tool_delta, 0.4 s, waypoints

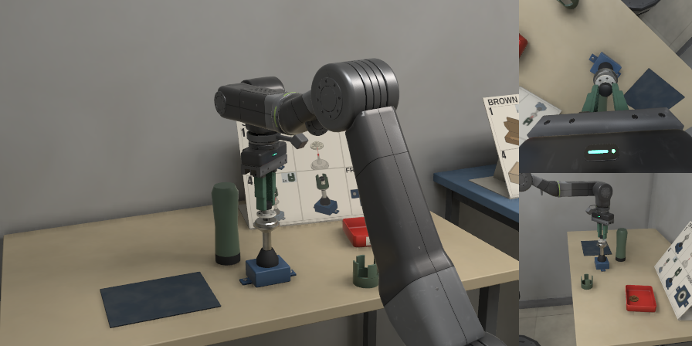R -1 469 1320, 0 100 0, -52 0 -86, 24. Base. Camera 645, -1 29 96, 100 3 0

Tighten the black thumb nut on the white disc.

R500499499500500500515 B500500500
